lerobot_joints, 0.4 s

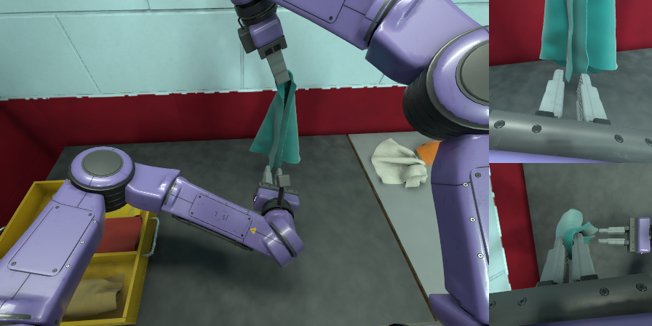R joints 126 4 69 53 48 151 64, 561 -101 386, 2 -41 -91, -100 -7 1, 11. L joints 86 2 69 110 -128 -124 -39, 475 -97 152, 96 -8 -27, -15 -96 -24, 21. Torso joints 733. Base. Head -3 52. Camera 126 -4 642, 62 -3 -78, -5 -100 0
{"right_j1.pos": 126.0, "right_j2.pos": 3.5, "right_j3.pos": 68.8, "right_j4.pos": 53.4, "right_j5.pos": 47.6, "right_j6.pos": 151.0, "right_j7.pos": 64.0, "right_grip.pos": 12, "left_j1.pos": 86.1, "left_j2.pos": 1.5, "left_j3.pos": 69.3, "left_j4.pos": 109.6, "left_j5.pos": -128.0, "left_j6.pos": -123.8, "left_j7.pos": -39.1, "left_grip.pos": 22, "t1.pos": 732.8, "forward.pos": 0.0, "left.pos": 0.0, "turn_left.pos": 0.0, "pan.pos": -2.9, "tilt.pos": 51.6}

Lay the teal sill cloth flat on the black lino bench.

{"right_j1.pos": 125.5, "right_j2.pos": 4.0, "right_j3.pos": 69.4, "right_j4.pos": 54.2, "right_j5.pos": 47.4, "right_j6.pos": 150.5, "right_j7.pos": 65.0, "right_grip.pos": 7, "left_j1.pos": 86.8, "left_j2.pos": 1.0, "left_j3.pos": 67.3, "left_j4.pos": 104.9, "left_j5.pos": -131.8, "left_j6.pos": -116.3, "left_j7.pos": -41.9, "left_grip.pos": 22, "t1.pos": 737.0, "forward.pos": 0.0, "left.pos": 0.0, "turn_left.pos": 0.0, "pan.pos": -3.0, "tilt.pos": 51.6}
